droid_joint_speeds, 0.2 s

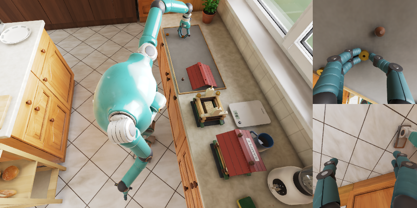R joints 34 1 143 67 164 54 -35, 2 -435 414, 1 0 -100, 0 100 0, 126, tips 0 -75 146, 12 74 147, -12 74 147. L joints 72 114 -101 64 -51 67 -74, 240 758 925, 0 -1 -100, 86 -51 0, 17, tips 0 17 145, 12 -17 147, -12 -16 147. Torso joints 464. Base. Camera 234 -480 1866, -9 49 -86, 98 18 0

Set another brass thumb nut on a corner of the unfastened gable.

[0.00, 0.00, 0.00, 0.00, 0.00, 0.00, 0.00, 0.00, 0.000, 0.000, 0.000, 0.000, 0.000, 0.000, 0.000, 0.000, 0.000, 0.11, 0.21, 0.34, 0.29, -0.35, 0.26, 0.28, 0.99, 0.000, 0.000, 0.000, 0.000, 0.000, 0.000, 0.000, 0.006, -0.001, 0.000, 0.000, 0.000, 0.00]
